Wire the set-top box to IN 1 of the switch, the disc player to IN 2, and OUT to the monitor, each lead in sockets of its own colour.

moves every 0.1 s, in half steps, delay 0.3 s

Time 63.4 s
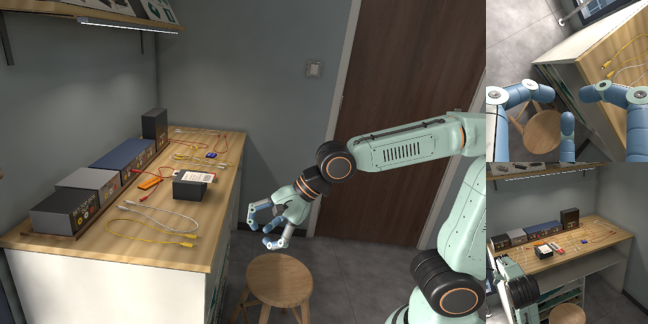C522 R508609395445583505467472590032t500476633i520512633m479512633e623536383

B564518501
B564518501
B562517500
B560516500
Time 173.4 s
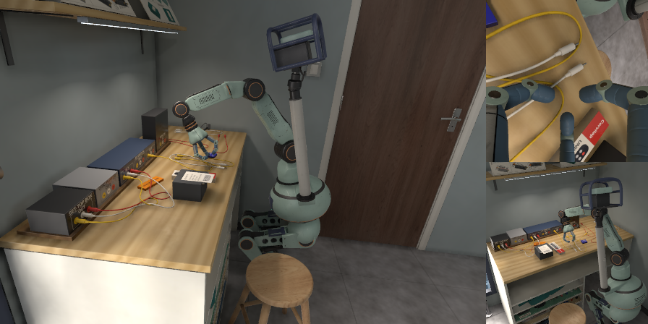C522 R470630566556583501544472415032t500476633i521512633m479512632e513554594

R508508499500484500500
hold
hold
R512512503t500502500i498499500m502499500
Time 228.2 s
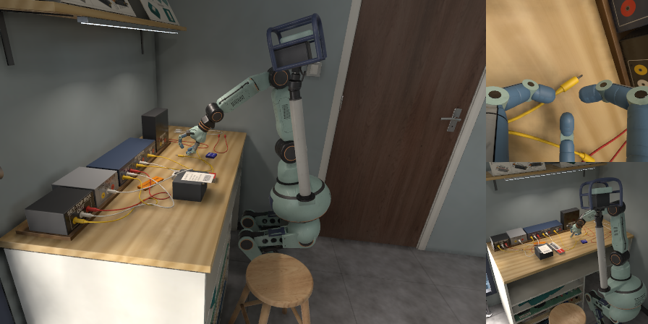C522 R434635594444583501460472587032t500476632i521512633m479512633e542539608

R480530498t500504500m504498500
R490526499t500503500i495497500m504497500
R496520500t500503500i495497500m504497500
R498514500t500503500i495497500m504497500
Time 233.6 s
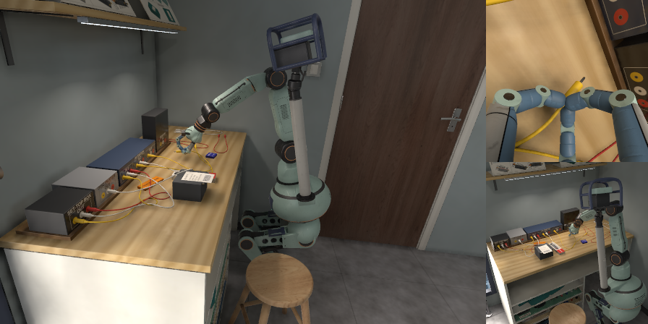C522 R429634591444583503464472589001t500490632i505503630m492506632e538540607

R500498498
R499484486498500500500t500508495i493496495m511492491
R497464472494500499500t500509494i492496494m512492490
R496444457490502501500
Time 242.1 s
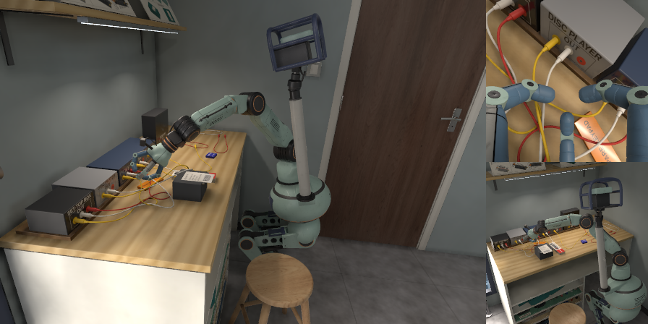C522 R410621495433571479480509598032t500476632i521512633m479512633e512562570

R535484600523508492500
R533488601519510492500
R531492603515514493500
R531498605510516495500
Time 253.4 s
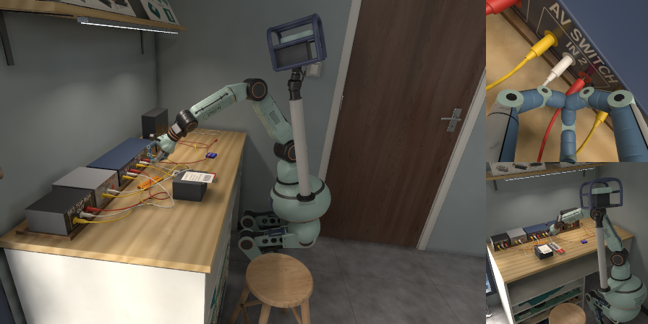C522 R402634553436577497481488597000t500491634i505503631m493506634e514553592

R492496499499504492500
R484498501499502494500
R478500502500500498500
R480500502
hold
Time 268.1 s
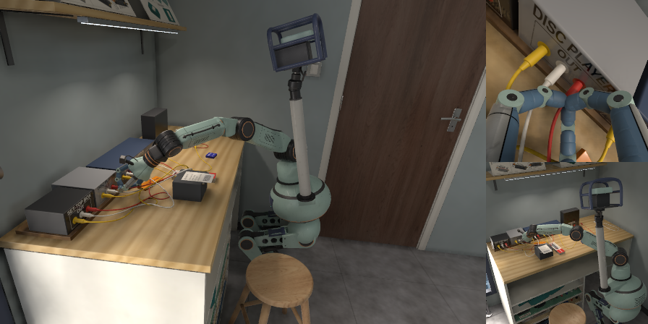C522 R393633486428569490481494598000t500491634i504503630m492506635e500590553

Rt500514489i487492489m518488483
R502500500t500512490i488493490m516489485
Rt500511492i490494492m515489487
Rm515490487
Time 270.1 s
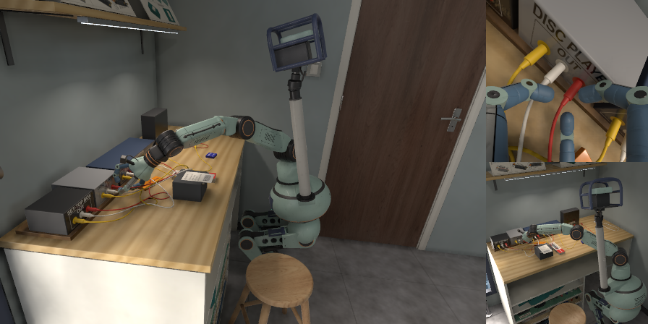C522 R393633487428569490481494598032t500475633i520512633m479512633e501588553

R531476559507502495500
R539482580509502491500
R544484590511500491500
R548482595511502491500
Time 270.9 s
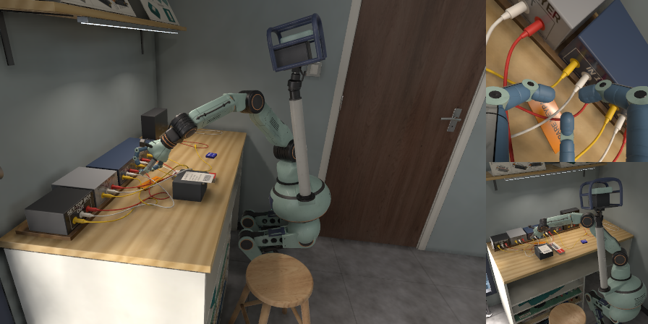C522 R407624515434575498481486597032t500476633i521512633m479512633e511560574

R542492596509510491500
R539496598509514491500
R535502600507518493500
R533506599507522495500
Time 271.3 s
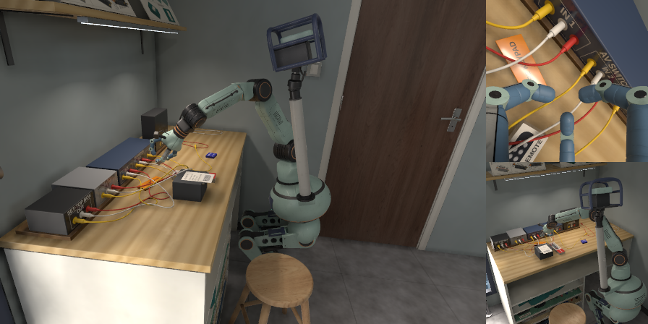C522 R417621536439579507484480597032t500476633i521512633m479512633e520550587

R529512599505526494500
R525516597502528496500
R525518599502532496500
R525518601504532496500
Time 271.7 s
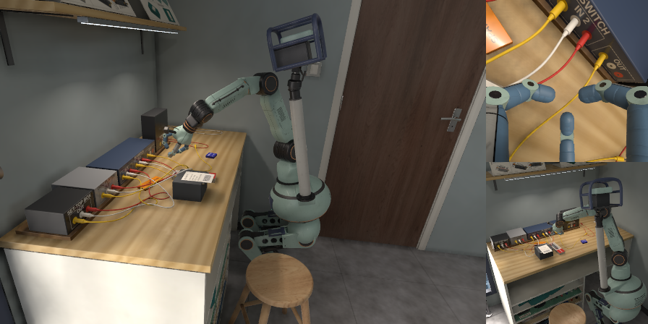C522 R425623558444581519498476597032t500476633i521512633m479512633e527545596

R523520598504532496500
R523520600502532498500
R525518601502532498500
R525518601502532496500
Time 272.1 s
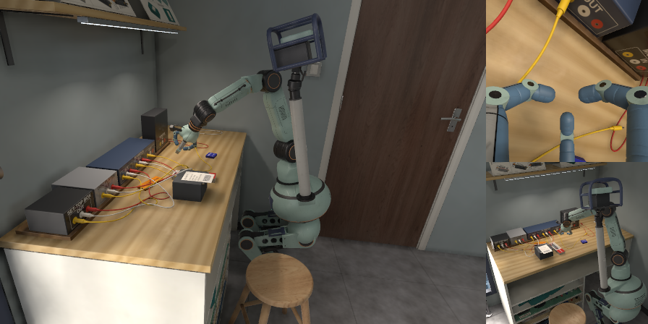C522 R431627581452582532520475595032t500476633i521512633m479512633e531543601

R523520598502532496500
R523520598502532498500
R522518592502530498500
R519516582502526496500
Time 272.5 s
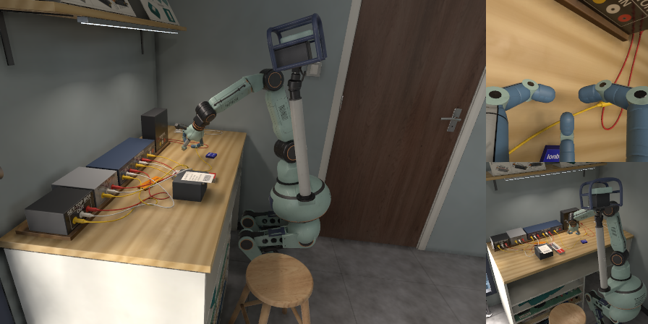C522 R437631603463582543542473587032t500476633i521512633m479512633e533542604

R514512564502520498500
R512508543502514498500
R506504523
R501502506500502500500
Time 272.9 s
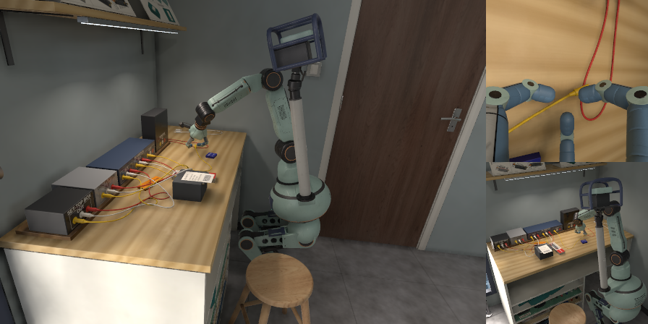C522 R441635623473582551558472576032t500476633i521512633m479512633e533542606

hold
hold
R497514510500502500500t500505500i496498500m505497500
R494528518500506500500
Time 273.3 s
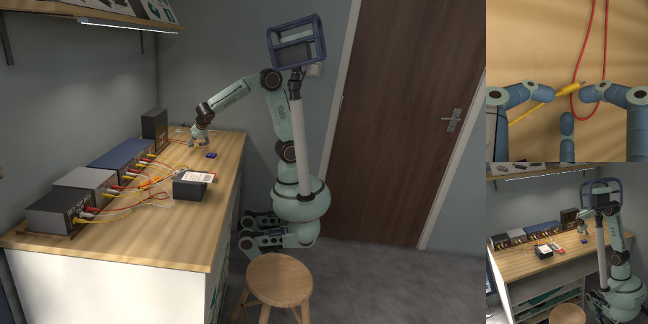C522 R442635624475582551560472575032t500476633i521512633m479512633e533542606

R492532517502506500500t500505500i496498500
R495528510502506500500t500504500i496498500m505497500
R500520502t500504500i496498500m505497500
R500512500t500504500i496497500m505497500
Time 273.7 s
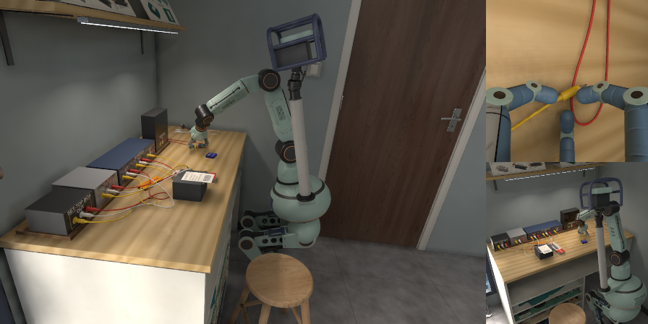C522 R441640627476582552562471573023t500481633i517510633m483510633e529544606

Rt500504500i496497500m505497500
Rt500504500i495497500m505497500
Rt500505500m500500499
Rt500505499i496498500
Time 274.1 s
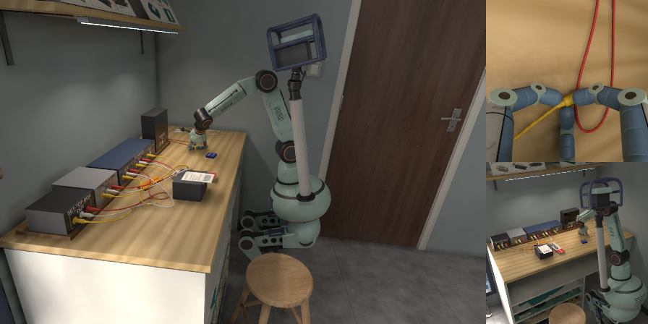C522 R441643627477582553564472572012t500486633i513507633m488507633e528544606

Rt500500499i496498501
hold
R500494502i497498501
R500484500t500501499i501500501
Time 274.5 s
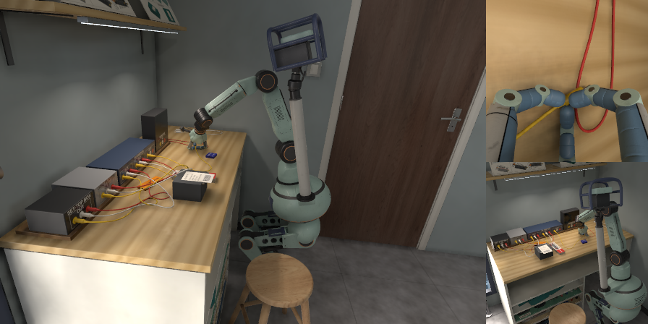C522 R441642627477582553564471572007t500489633i509505631m489507632e528544606

R498474498t500506497i495497496m507496496
R496468496t500511493i489494490m513492490
R491468493t500503501i497499501m503498501
R489472493t500502502i498499502m502499502
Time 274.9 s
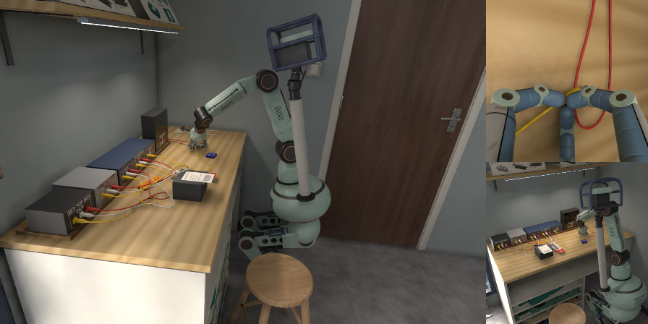C522 R441639627477582553563471572004t500489632i507504632m490506632e529544606

R492484495t500503502
Rt500504500i498499500m504498500
Rt500503497i496498497m504498497
Rt500504497i495497497
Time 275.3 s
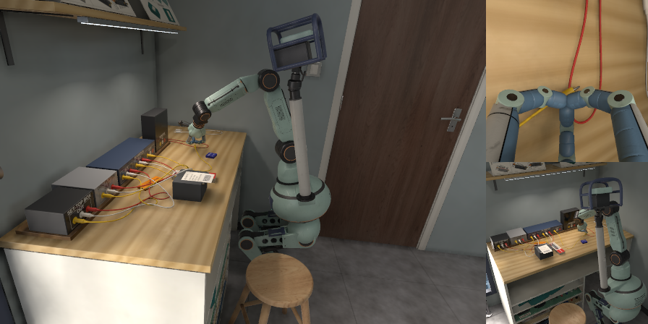C522 R439633626477582553563471572000t500492634i506503634m492504633e530543606

Rm504498497
R502502498t500499498i500500498m500500498
R506502497498498498500t500490499i509505499m492505500
R508502497t500485499i514508499m487507500
R508504497498496500500t500486500i514508500m488507500
R507504495498496500500
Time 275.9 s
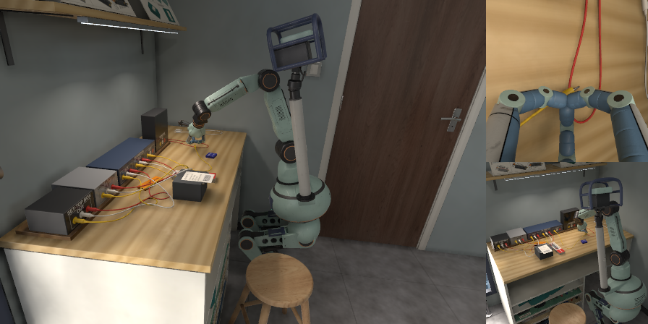C522 R440634626477582552563471572003t500490633i507504632m491505632e530543606

R506504497m497502500
R506504497498498498500
R506502497
R506502497498498500500
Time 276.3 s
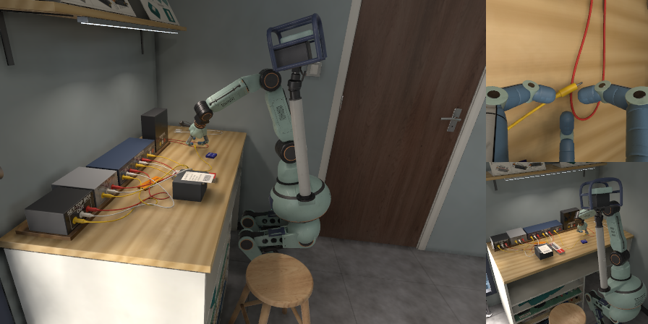C522 R441635625477583551561472574031t500476632i521512632m480512632e532542606

R504502496498498500500
R504502498498498500500
hold
R500500500
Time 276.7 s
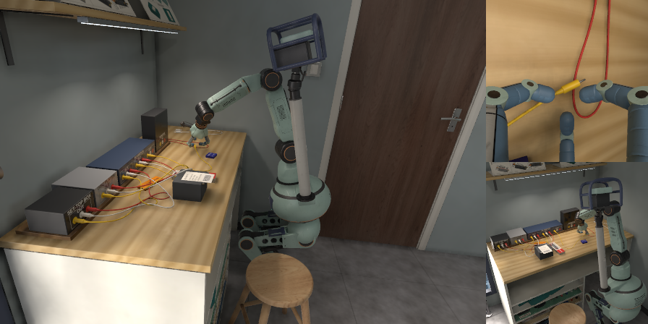C522 R442635624476584549560472575032t500476633i521512632m480512632e533542606

hold
R498502502t500506500i496498500m504498500
R493516511
R488530519500498500500i496498500m504498500
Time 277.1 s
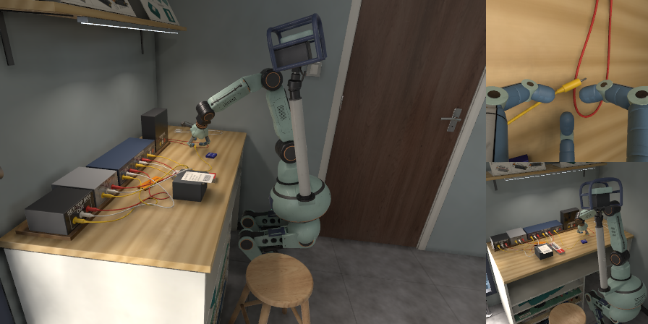C522 R443635624476584549559473576032t500476633i521512632m480512632e533542606

R490534517500496500500t500500499i498498499m502499499
R495528510t500506496i491494494m509495494
R498520504t500501499i497498498m503498498
R498512502t500506497i491495495m508495495
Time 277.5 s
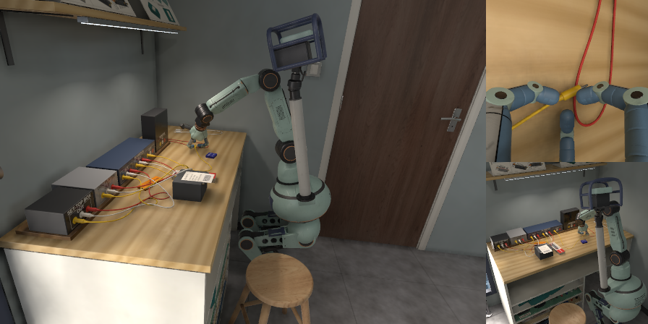C522 R441641627476584549558473577022t500481632i517510632m484510632e530543606

Rt500499502i500500502m500500502
Rt500497504i504502504m496502504
R502504500t500495504i506504505m494504505
Rt500495504i505503504
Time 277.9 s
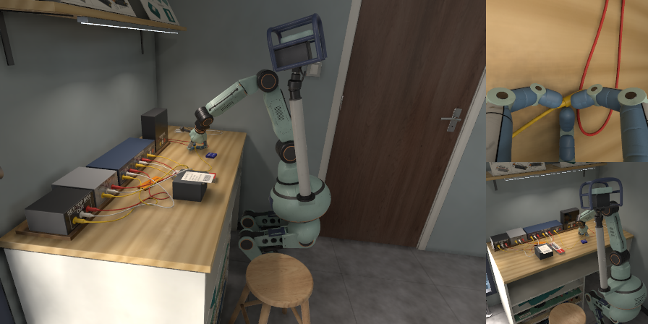C522 R440643627475584548558473577009t500486629i510506628m490506628e529544606

Rt500495503i504503503m496502502
Rm496501502
Rt500495502
Rm496501501
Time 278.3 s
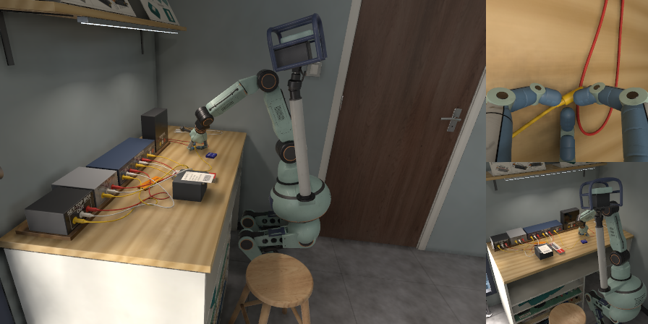C522 R441643628475584548558473577018t500484632i516509633m486509632e529544606

Rt500495502
Ri500499500
Rt500495502
Ri499499499m497500501
hold
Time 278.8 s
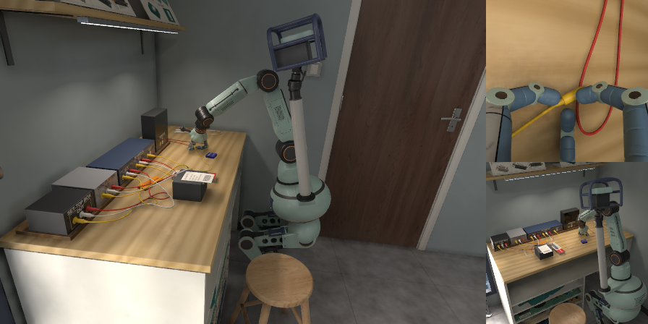C522 R441643628475584548558473577021t500482632i517510634m485510632e529544606

Rt500503502i495497500m502497501
Rt500504501m503497501
Rt500505500i495498500m504497500
Rt500505500i495497500m505497500
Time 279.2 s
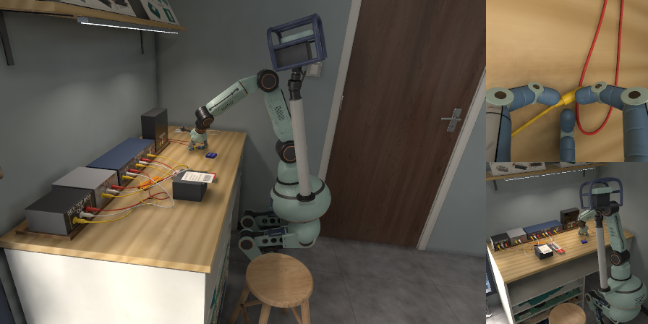C522 R441643627475584548558473577018t500483633i515508633m485509633e529544606

Rt500505500i500500499m504497500
Rt500499500m504497500
Rt500501499i498499499m501499499
Rt500503497i494497497m505496496
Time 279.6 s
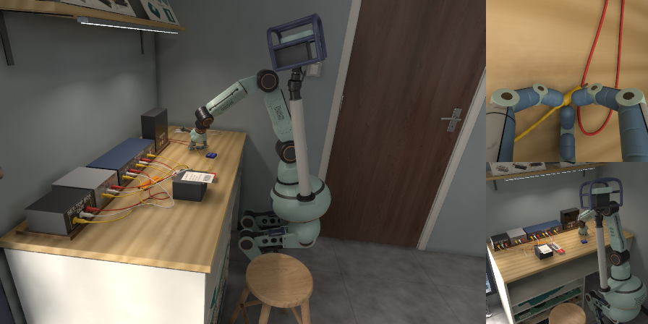C522 R440643627475584548558473577010t500487634i513508633m490506633e529544606

Rt500504498
Ri496498498
Ri498499500
hold
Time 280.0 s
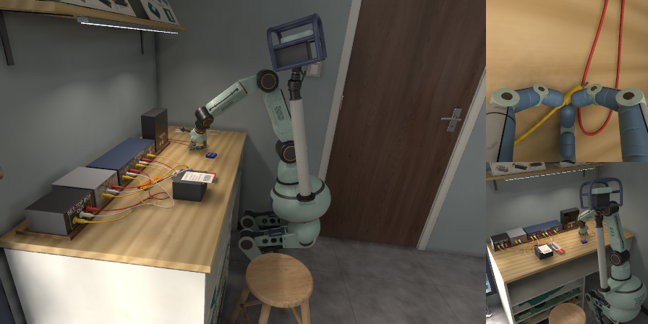C522 R440643627475584548558473577008t500487633i510506631m491506633e529544606

R500500500
R500492500i500500502
R498480500t500503498m504496496
R496470498t500504497i497498498m505497496
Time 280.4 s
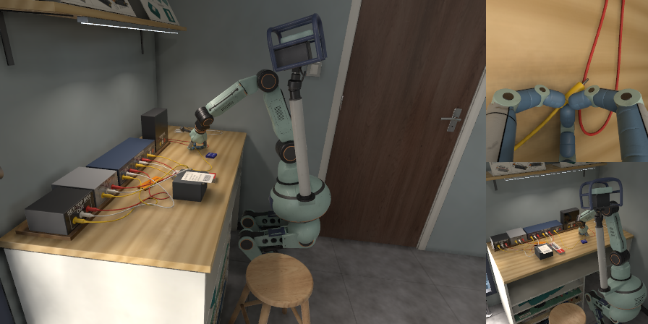C522 R441643627475584548558473577005t500489632i509506630m492506632e529544606

R494468495t500505497i495497497m506496495
R491470493
R489474493t500505497i495497498m507495495
R494486495t500506497i496498498m508494494
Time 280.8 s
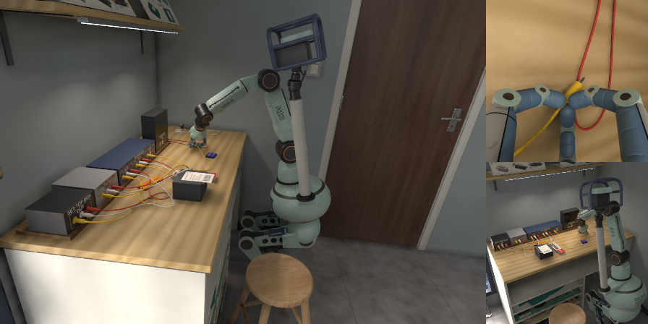C522 R440637627475584548558473577004t500489632i508505630m492506632e531543606

hold
Rt500507496i495497497m510493493
Rt500508495i494497496m511492491
hold
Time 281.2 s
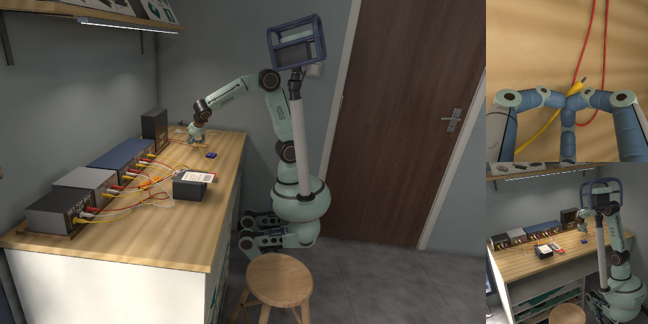C522 R439634626475584548558473577001t500490632i506503629m492506633e531543606

Rt500509494i492496495m512491490
hold
hold
Rt500510493i492495494m513491489
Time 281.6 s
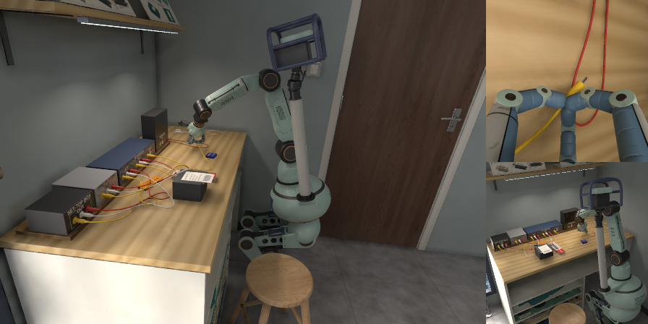C522 R439634626475584548558473577001t500491632i505503629m492506633e531543606

hold
hold
hold
R489488491502486500500
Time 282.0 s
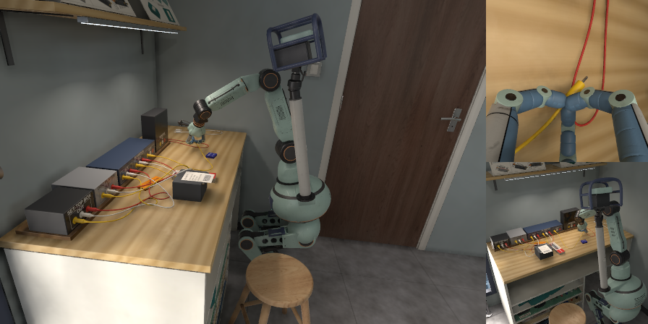C522 R439634626475584548558473577001t500491633i505503629m493506633e531543606

R478476482502470500500
R472474475502464502500
R468480473502464502500
R466488471502464502500
R464494471502462502500
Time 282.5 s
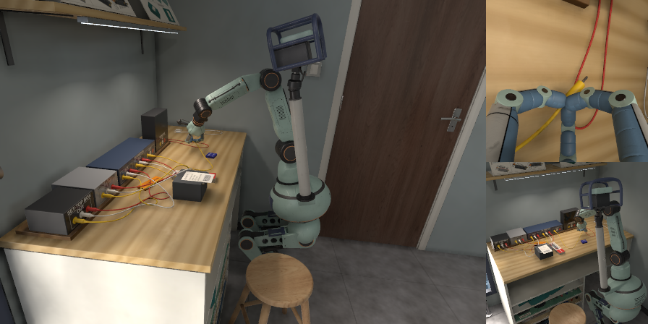C522 R435631623468583545546472584001t500491633i505503630m493506633e534542606

R464498471502462504500
R464502471502464504500
R464508471502464502500
R464512473500462502500
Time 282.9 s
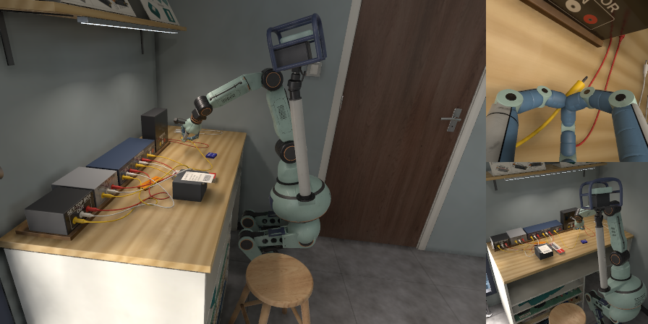C522 R427628617455582536522471593001t500491633i505503630m493506633e534542606

R466518475500462504500
R468520479500464504500t500511492i490494492m515490487
R471518489500470504500t500510493i491495494m513490489
R472512497500476504500
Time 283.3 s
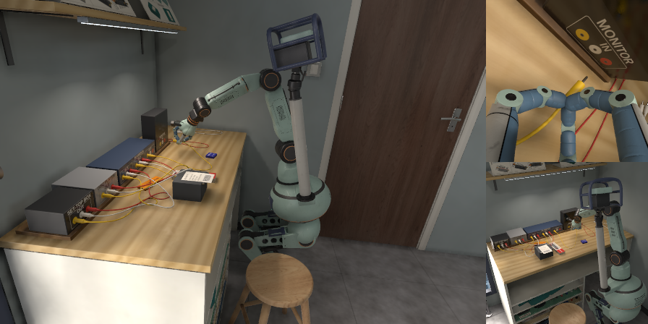C522 R419630610446581523495470595001t500491633i505503630m493506633e531543606

R484506501500486502500
hold
hold
hold
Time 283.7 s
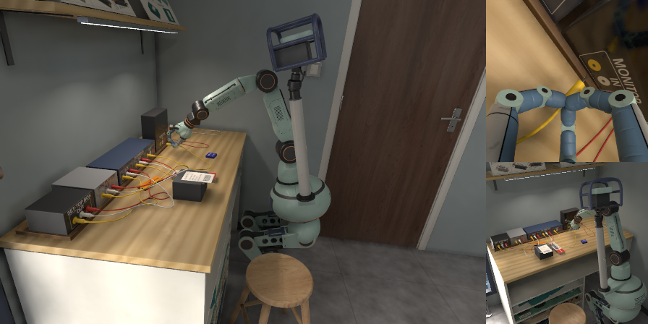C522 R413634608440579511477469592000t500491633i505503630m493506634e527544607

R490498501500502496500
R482496500499504492500
R480498500499504494500
R486498501
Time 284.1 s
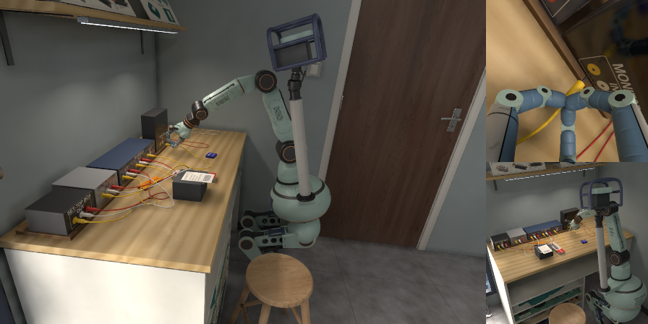C522 R412634608440579511476470592000t500491633i505503630m493506634e526545607

R488498501
R490500503
R492502501
Rt500511492i490495493m515490487
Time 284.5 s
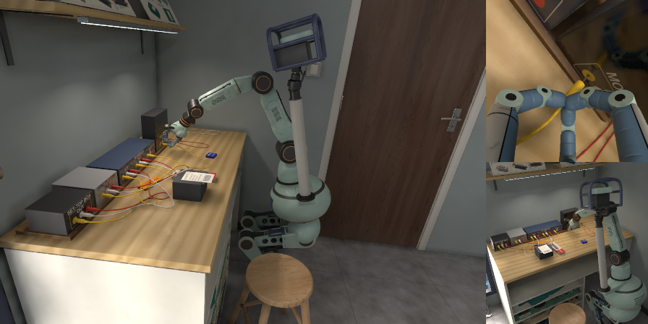C522 R408633608443582511477471593000t500491633i505503630m493506634e523547606

Rt500513491i489494491m516489485
R498500502t500514489i487493489m518488483
Rm518488482
hold
